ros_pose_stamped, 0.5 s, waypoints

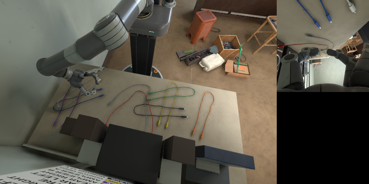R 492 -193 127, -14 62 -77, -99 -4 15, 22, tips 0 -24 158, 30 124 157, 0 22 160, -30 125 157. Base. Camera 817 158 863, -42 -10 -90, -22 98 0
pose: {position: {x: 0.4917, y: -0.1934, z: 0.1271}, orientation: {x: -0.661, y: 0.671, z: 0.286, w: 0.176}}
gripper: {position: 0.0219}
thumb: {thumb_x: 0.0000, thumb_y: -0.0235, thumb_z: 0.1579}
index: {index_x: 0.0303, index_y: 0.1244, index_z: 0.1570}
middle: {middle_x: 0.0000, middle_y: 0.0217, middle_z: 0.1603}
ring: {ring_x: -0.0303, ring_y: 0.1246, ring_z: 0.1572}
base: {forward: 0.0000, left: 0.0000, turn_left: 0.000}

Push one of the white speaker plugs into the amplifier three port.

pose: {position: {x: 0.4303, y: -0.2395, z: 0.1000}, orientation: {x: -0.837, y: 0.446, z: 0.307, w: 0.085}}
gripper: {position: 0.0218}
index: {index_x: 0.0303, index_y: 0.1246, index_z: 0.1568}
middle: {middle_x: 0.0000, middle_y: 0.0219, middle_z: 0.1605}
ring: {ring_x: -0.0303, ring_y: 0.1247, ring_z: 0.1573}
base: {forward: 0.0001, left: 0.0000, turn_left: 0.000}
